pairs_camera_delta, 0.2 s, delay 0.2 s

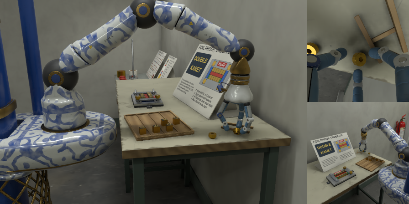R 277 84 935, 1 97 26, 100 1 -5, 44, tips 0 -30 147, 26 15 147, -26 15 147. Base. Camera 359, -2 -96 -26

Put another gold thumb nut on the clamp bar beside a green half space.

position x=-5 y=+0 z=-9 grip=-1 thumb thumb_x=+0 thumb_y=+0 thumb_z=+0 index index_x=+0 index_y=+0 index_z=+0 middle middle_x=+0 middle_y=+0 middle_z=+0 | base forward=+0 left=+0 turn_left=+0.0
